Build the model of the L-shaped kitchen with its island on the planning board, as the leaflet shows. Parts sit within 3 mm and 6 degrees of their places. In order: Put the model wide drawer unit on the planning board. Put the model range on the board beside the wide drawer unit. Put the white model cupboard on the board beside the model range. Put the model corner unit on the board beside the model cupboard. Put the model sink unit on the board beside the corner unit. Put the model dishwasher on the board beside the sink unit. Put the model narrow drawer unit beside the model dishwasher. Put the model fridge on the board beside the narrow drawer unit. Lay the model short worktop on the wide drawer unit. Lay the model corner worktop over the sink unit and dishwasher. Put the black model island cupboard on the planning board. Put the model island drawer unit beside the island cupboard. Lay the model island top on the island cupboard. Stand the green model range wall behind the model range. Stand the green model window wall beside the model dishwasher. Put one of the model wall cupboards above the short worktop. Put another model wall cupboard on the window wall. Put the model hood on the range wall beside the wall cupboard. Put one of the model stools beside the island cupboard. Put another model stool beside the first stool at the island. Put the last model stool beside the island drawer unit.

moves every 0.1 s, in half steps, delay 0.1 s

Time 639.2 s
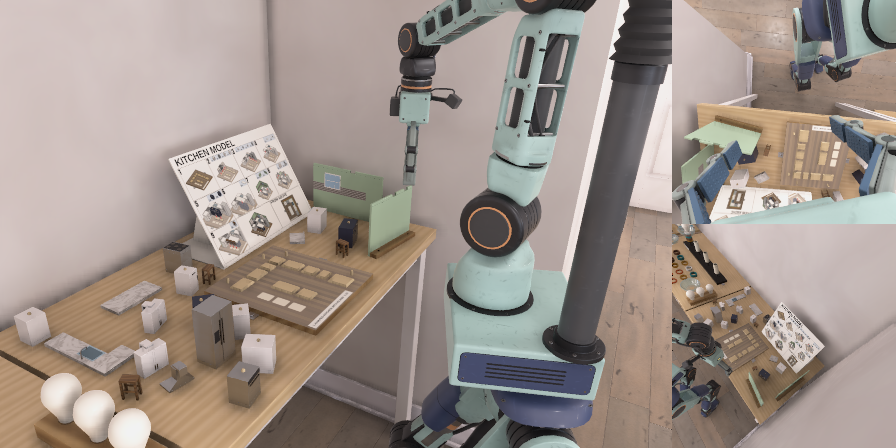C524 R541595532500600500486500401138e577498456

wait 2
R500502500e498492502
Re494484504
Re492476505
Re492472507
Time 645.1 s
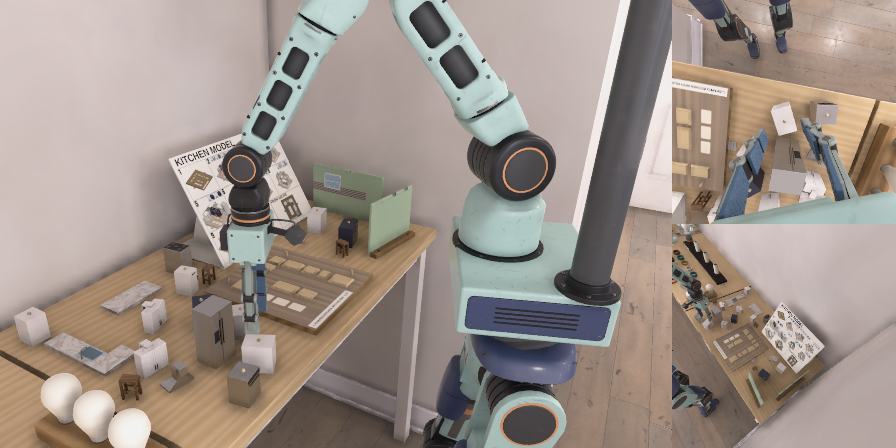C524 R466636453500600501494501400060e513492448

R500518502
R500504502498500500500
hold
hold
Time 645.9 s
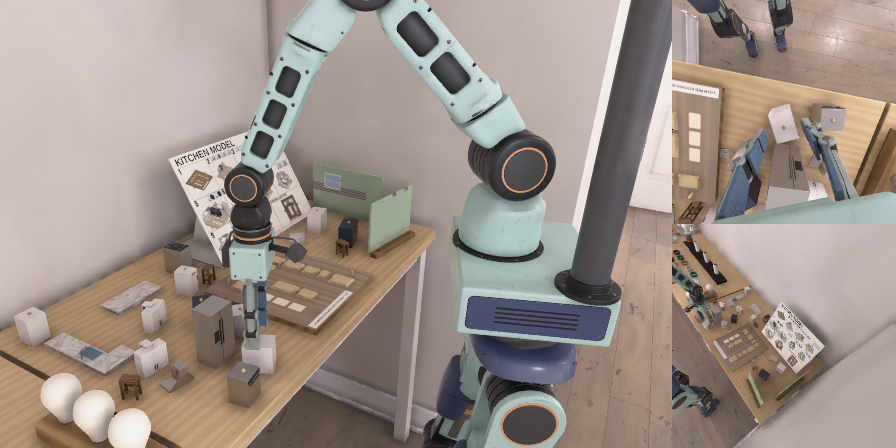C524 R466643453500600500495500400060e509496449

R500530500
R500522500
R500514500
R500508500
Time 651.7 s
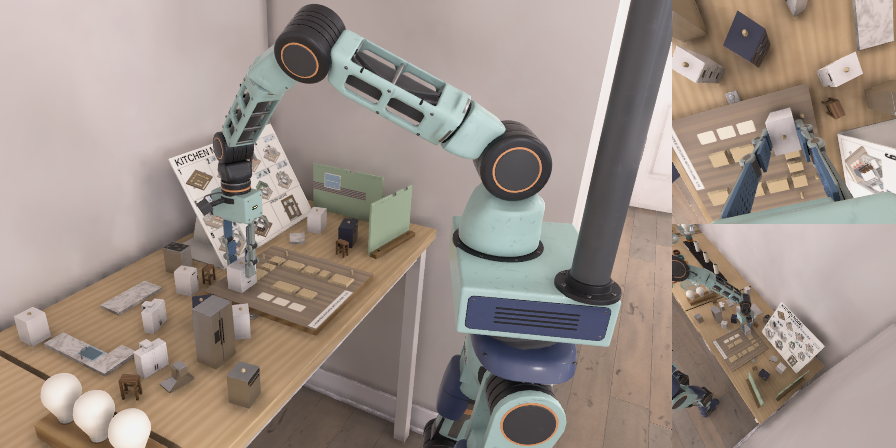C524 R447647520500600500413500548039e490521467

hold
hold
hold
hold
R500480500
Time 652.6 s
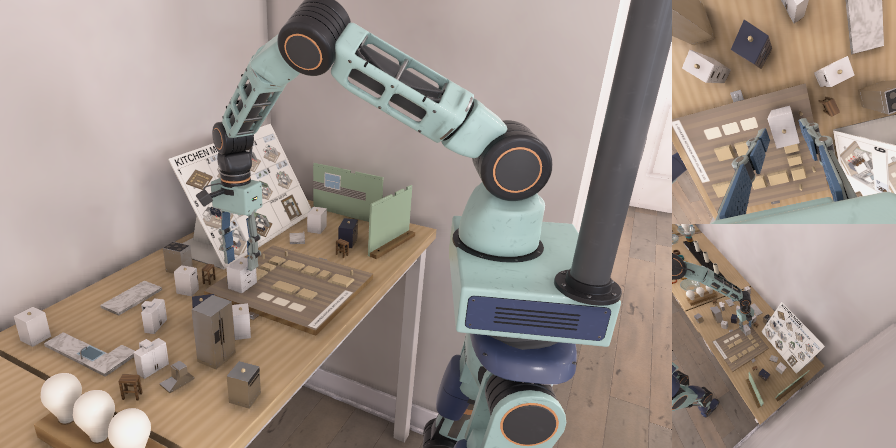C524 R447640520500600500412500547054e492517466

R497462510498454500500
R497476520500454500500
R494490526500460500500
R497506520500476498500e495512516
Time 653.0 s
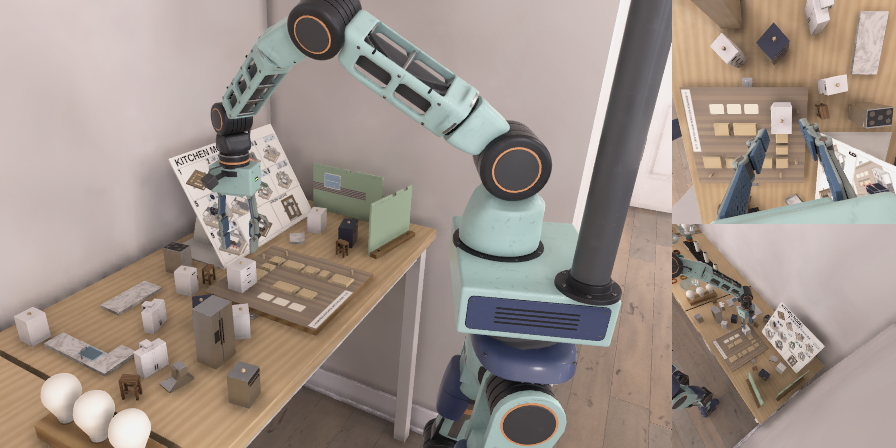C524 R447632522500600500402500520054e496512469

R497516512500488500500e490516507
R498514504e494510504
R500504502500500500500
hold
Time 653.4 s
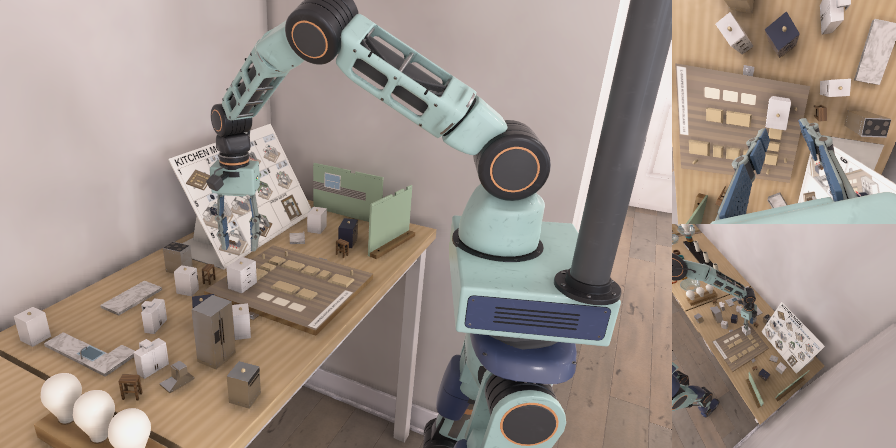C524 R446634525500600500400500508054e495514471

R500500500
B501500500
B509501500
B520503500
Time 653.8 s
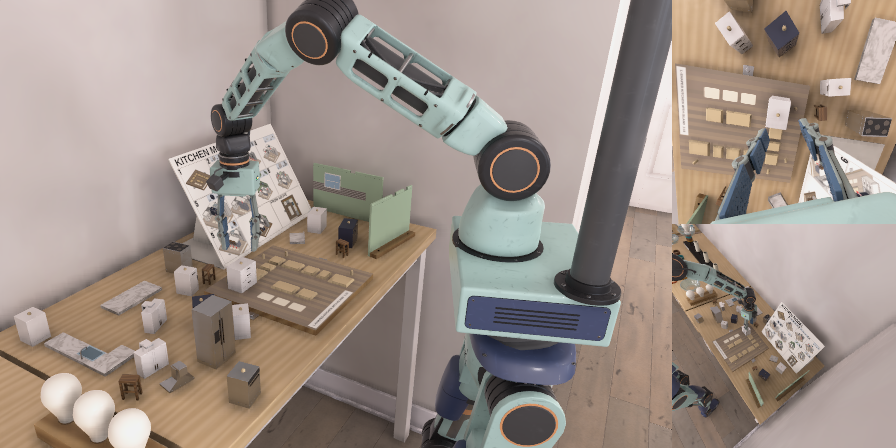C524 R446634525500600500400500508054e495515471

B527504500
B522503500
hold
B501500500
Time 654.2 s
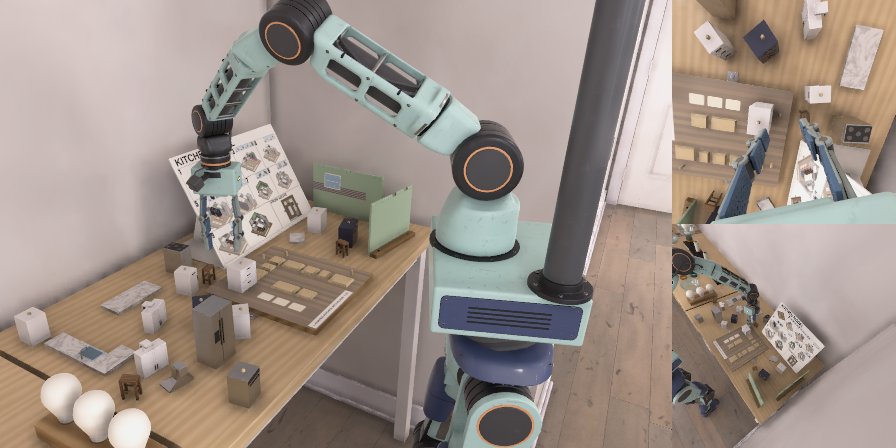C524 R436634525501600500400501508054e485515471

B500500500
B502500500
B503500500
B504501500
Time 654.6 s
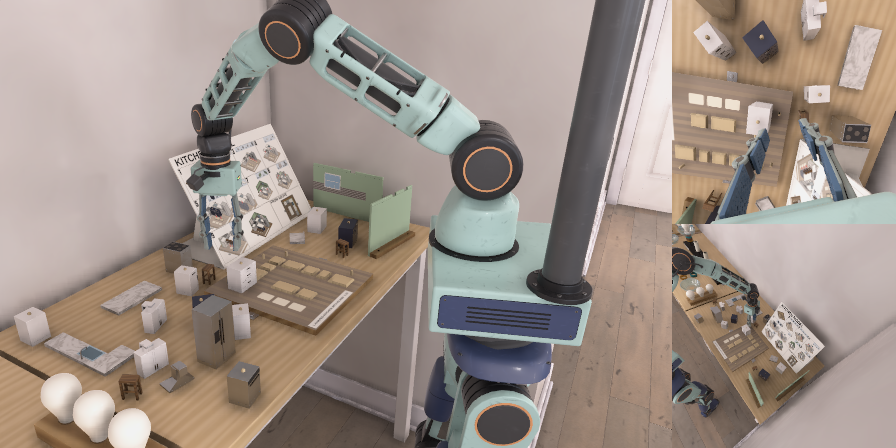C524 R436634525500600500400500508054e484515471

B505501500
B506501500
B507501500
B508501500
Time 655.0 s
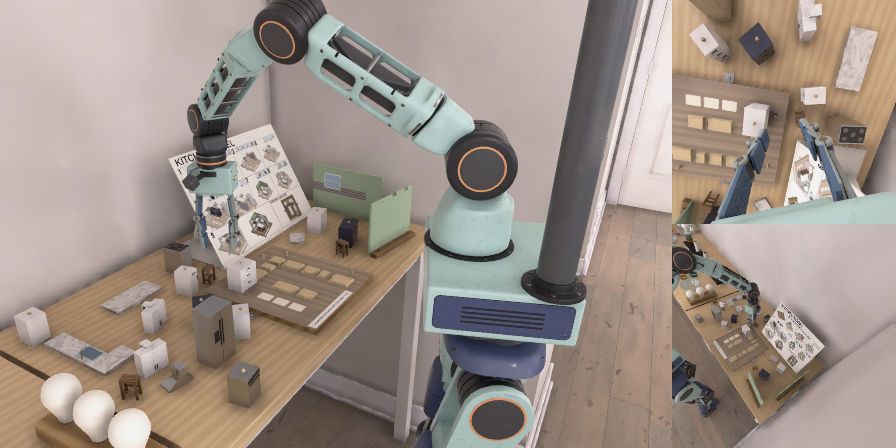C524 R434634525500600500400500508054e482515471

B509501500
B509501500
B509501500
B509501500
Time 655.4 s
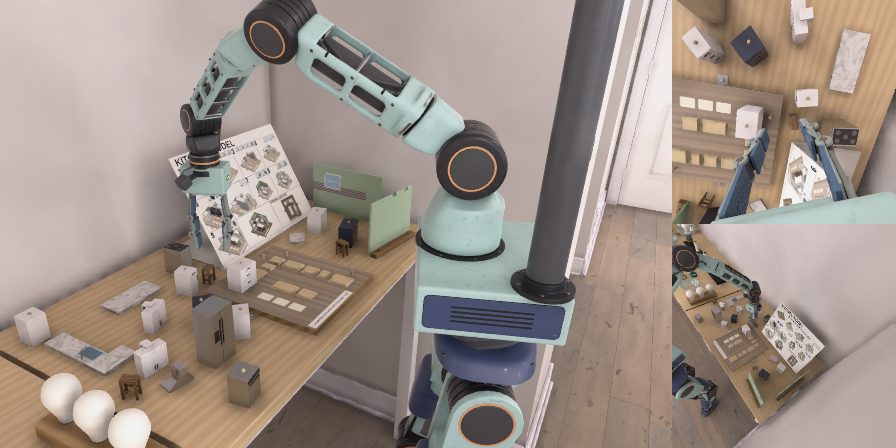C524 R430634525500600500400500508054e479515471

B509501500
B510501500
B511502500
B511502500
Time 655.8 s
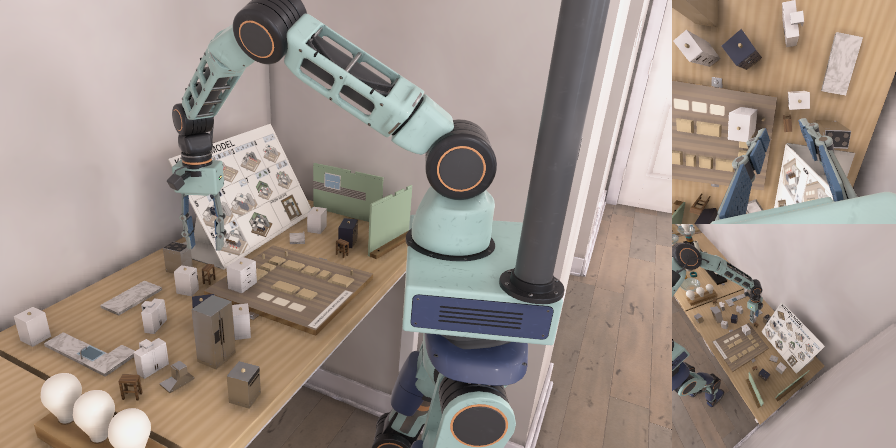C524 R426634525500600500400500508054e474515472

B511502500
B510501500
B510501500
B510501501
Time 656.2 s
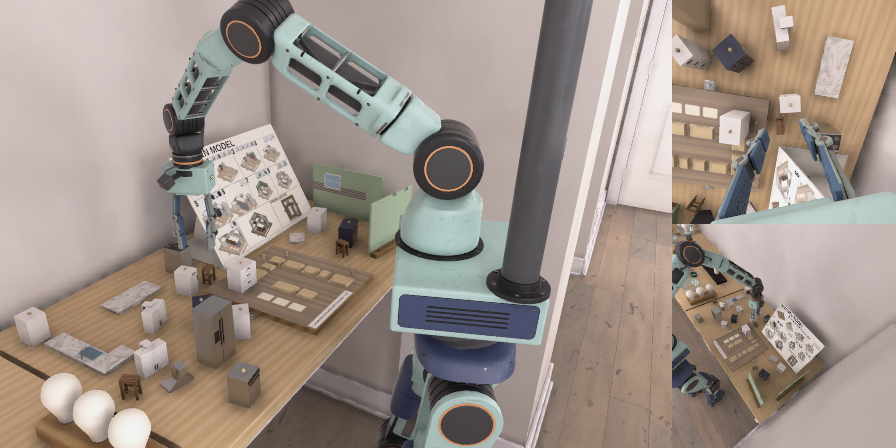C524 R421634525500600500400500508054e470515471

B510501501
B510501500
B509502499
B509502500
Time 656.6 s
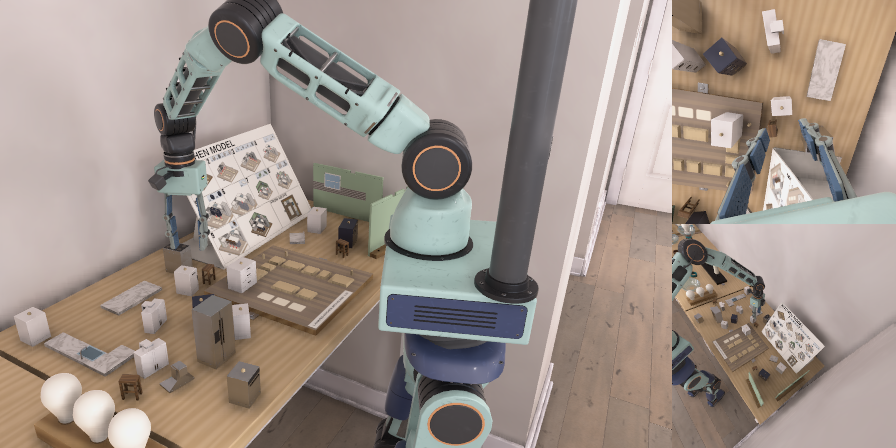C524 R416634525500600500400500508054e465515471

B508501500
B508501500
B507501500
B506501500
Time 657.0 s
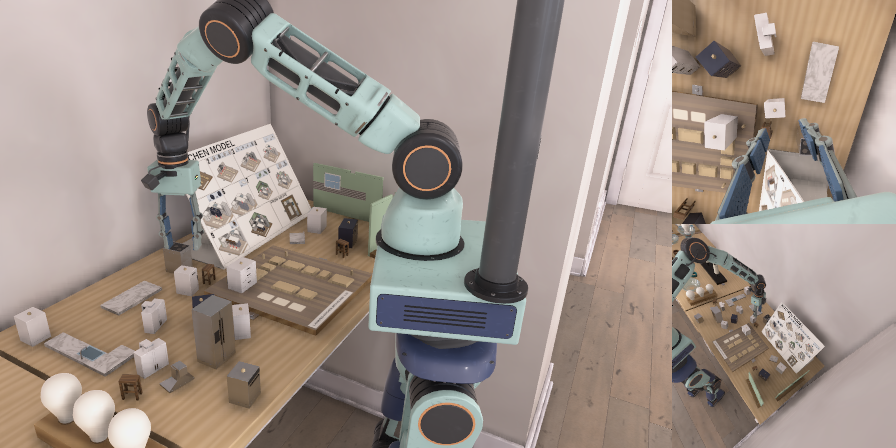C524 R413634525500600500400500508054e462515471

B505500500
B504500500
B504500500
hold
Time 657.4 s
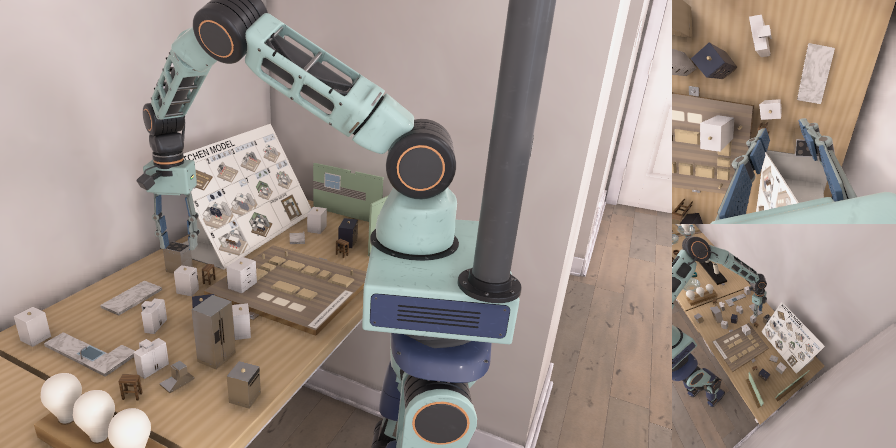C524 R411634525500600500400500508054e459515471

B502501500
hold
hold
hold
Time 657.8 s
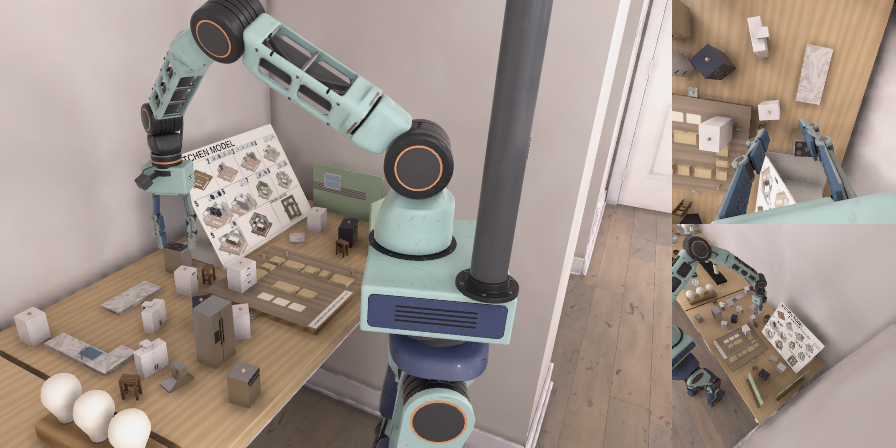C524 R410634525500600500400500508054e458515471

hold
hold
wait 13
R495500510500492500500
R493500518500482500500
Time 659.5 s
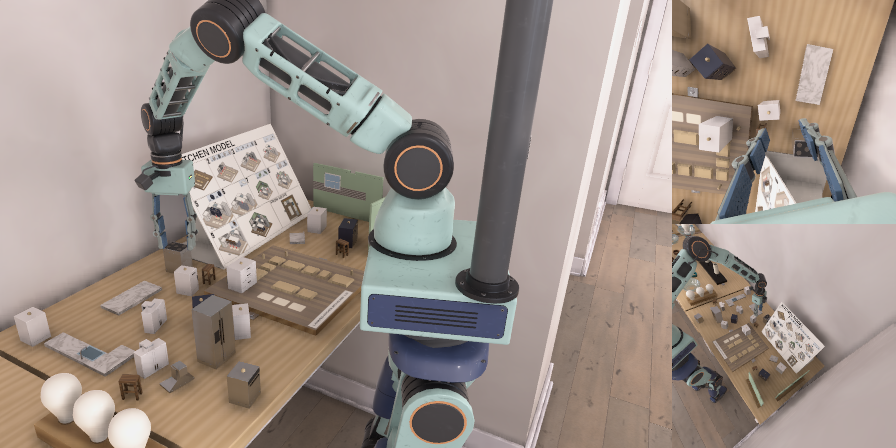C524 R410634525500600500400500507054e458515471

R493500522500466500500
R491500523500450500500
R488500525500438500500
R488500527500432500500
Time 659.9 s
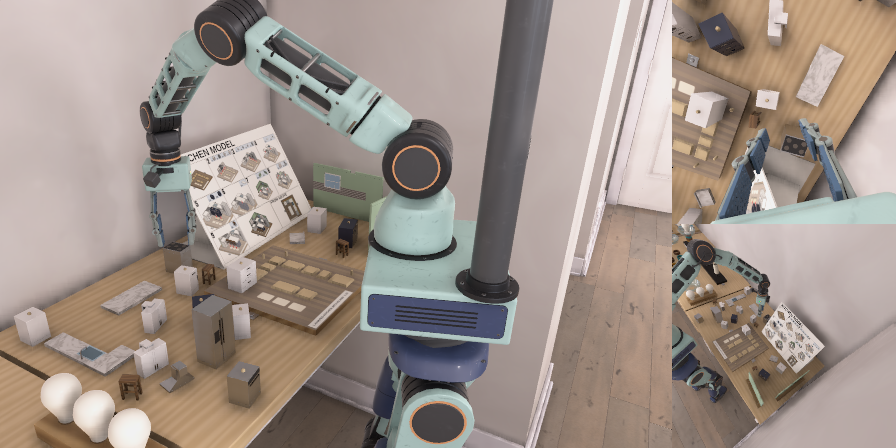C524 R408634530501600500403501478054e459516476

R488500529500426502500
R488502527500426502500
R488504525500430500500
R488504525500434500500
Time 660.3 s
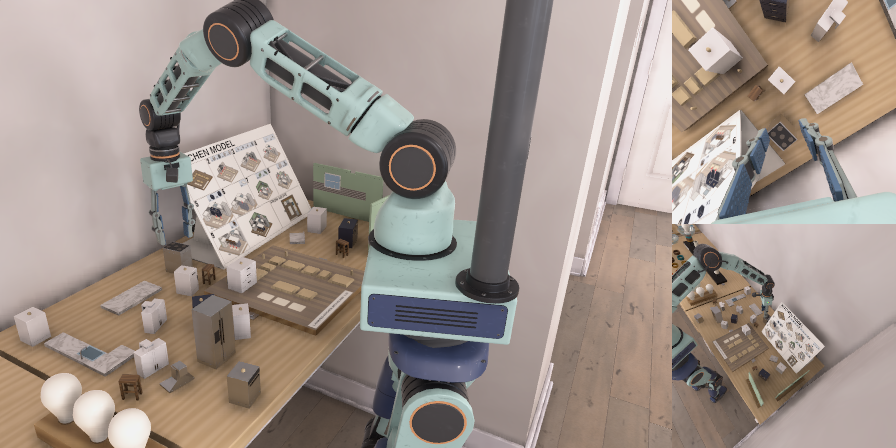C524 R405634536500600500429500430054e460518484

R491508523500446502500
R493512520500456502500
R495518514500474500500
R498522506500490500500
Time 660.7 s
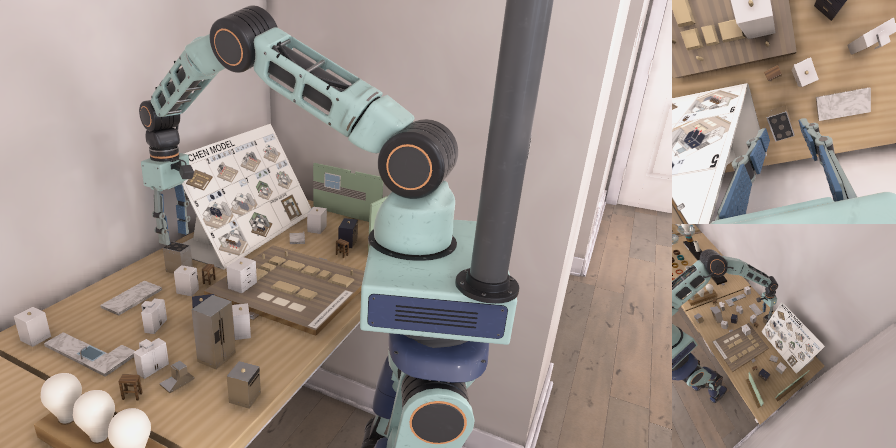C524 R404636541500600500460500408054e461522491

R498518500
R500506500
hold
hold
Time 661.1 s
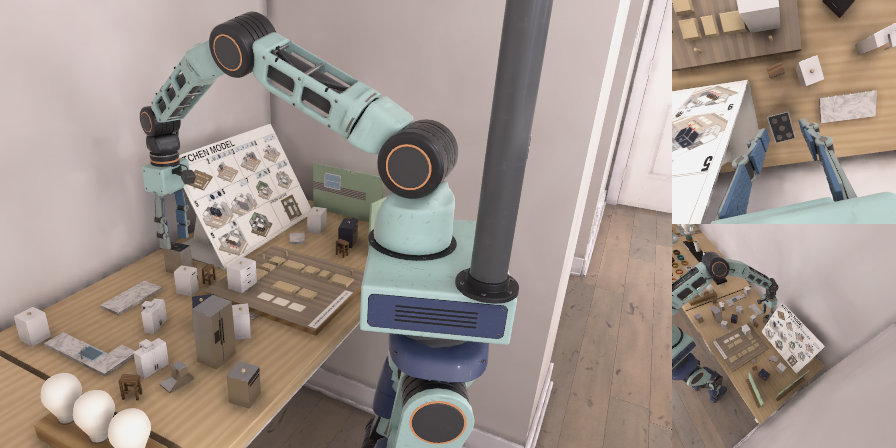C524 R403639542500600500462500407054e460524492

R502508504
R504516506502502500500
R502528506
R500536502
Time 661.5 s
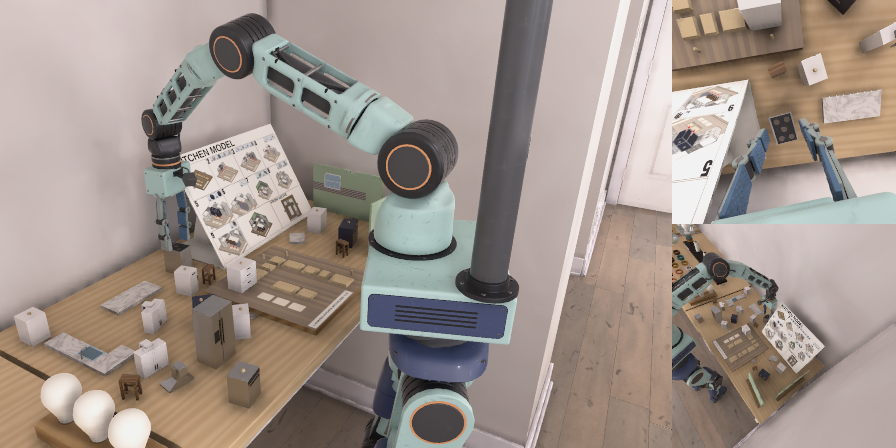C524 R404641543500600500461500408054e460525493

R500532500
R500522500
R500512500
R500508500
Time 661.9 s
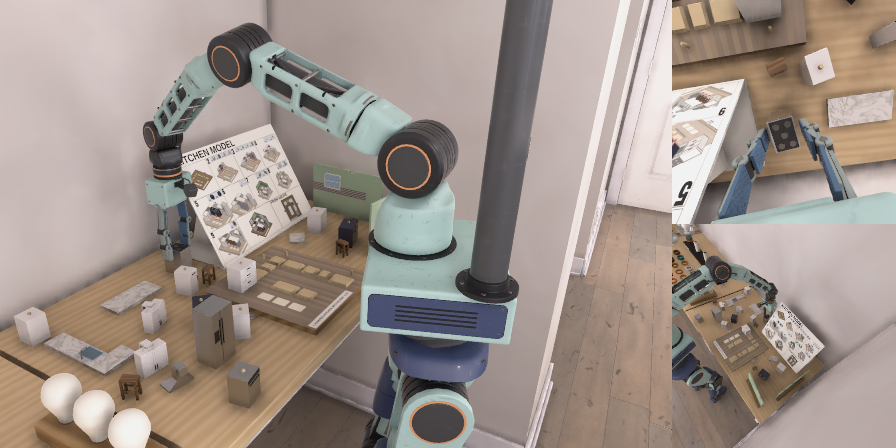C524 R404648543500600500461500408054e459529494

hold
hold
hold
R500500502500500500481
hold
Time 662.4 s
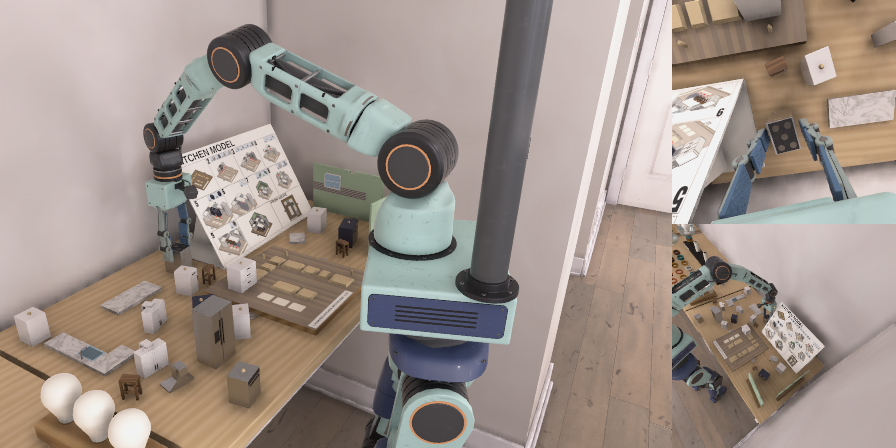C524 R404648543500600500461500408054e458529494

hold
hold
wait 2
R500500500500500500494
hold
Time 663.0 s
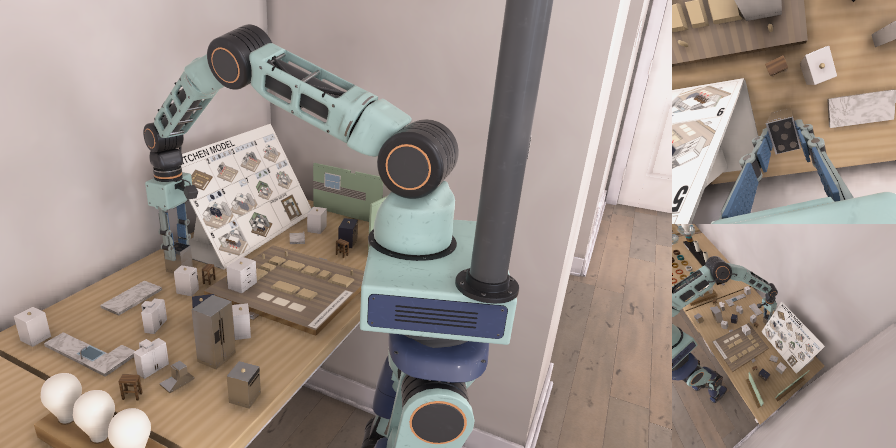C524 R404648543500600500461500408039e458530494

hold
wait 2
R500482498
R502462498500502500500
R508440493500512500500
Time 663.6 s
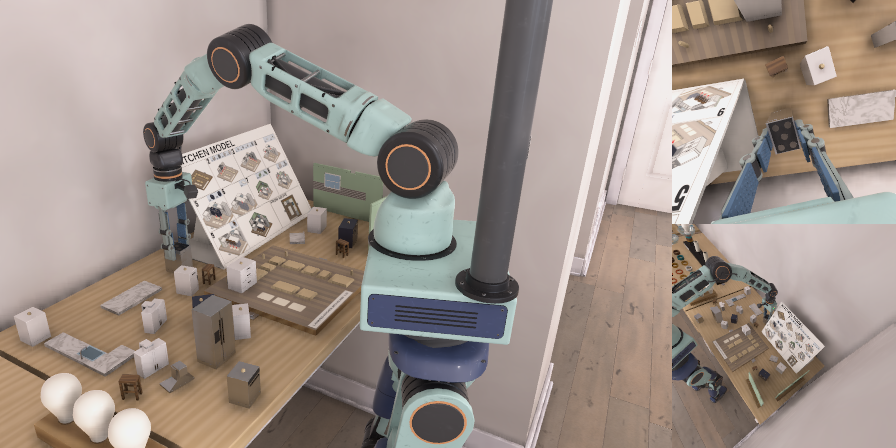C524 R404647543500600500461500408039e459529494

R517430483498524500500
R528426470498544500500e515438455
R539436460500562498500e516438443
R549448455500572498500e522436441
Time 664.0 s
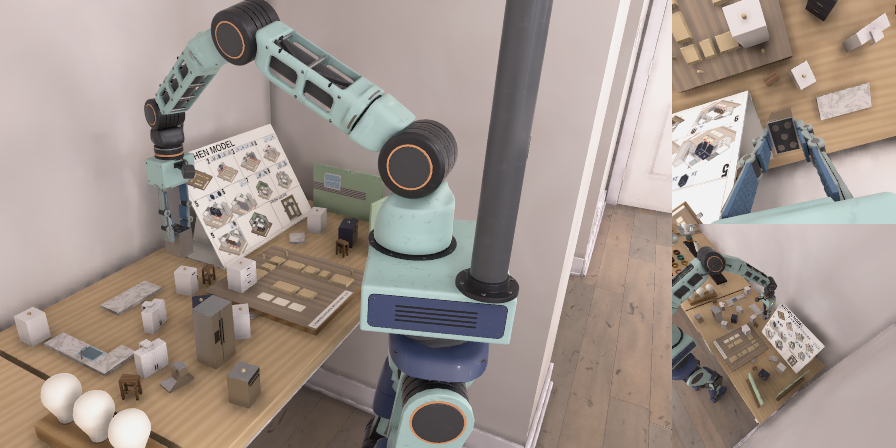C524 R408633539499600500444500417039e462517488

R559456452498574498500
R567466458498572498500
R570472464498574498500
R578476477498576498500
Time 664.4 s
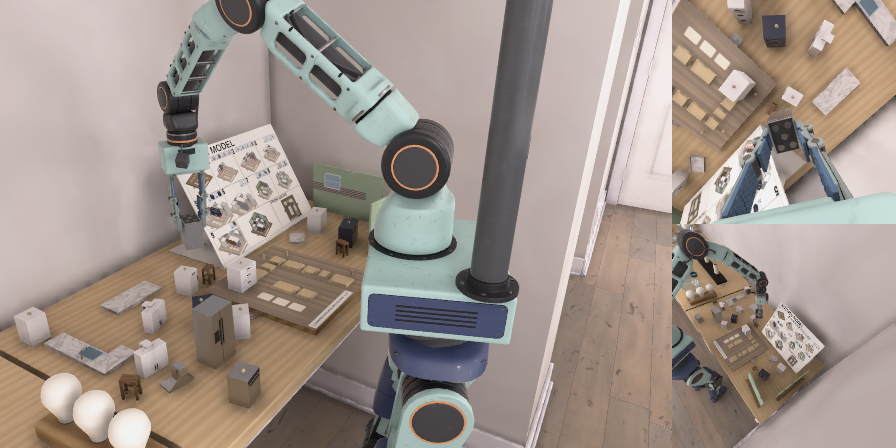C524 R420623529500600500409500458039e468503475

R581478491498572498500
R582482507498572498500
R579484519500570498500
R575486527500558498500
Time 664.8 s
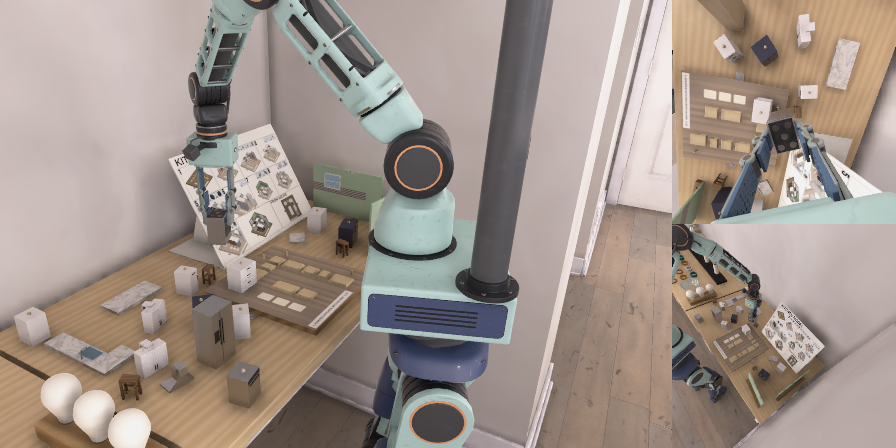C524 R437618527500600499401500513039e476494469

R570490528500548500500
R558504528500528500500
R545520523500512498500
R525554514500504498500
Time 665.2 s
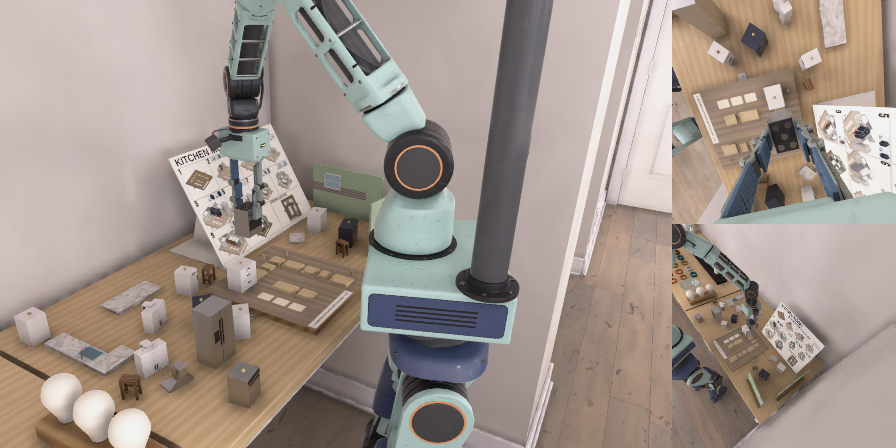C524 R452617532499600499412500547039e480491470

R506582504
R500588500
R500576500
R500554500
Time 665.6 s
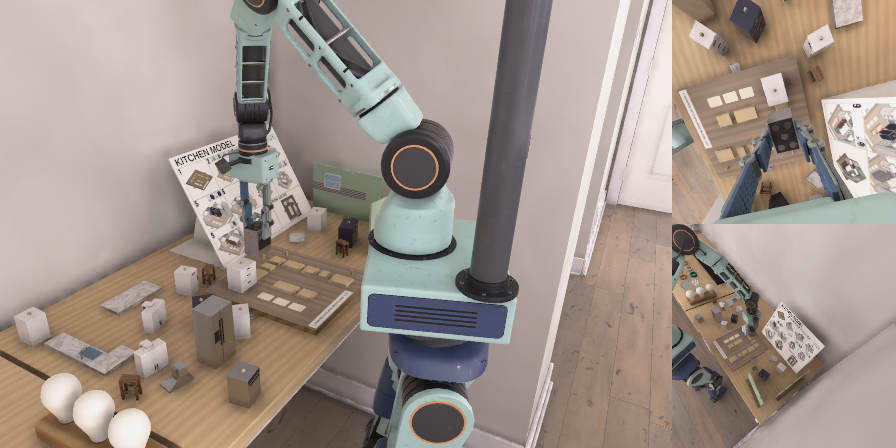C524 R455632534500600499412501548039e474498477

R500534500e485520511
R500518498
R500504498
hold
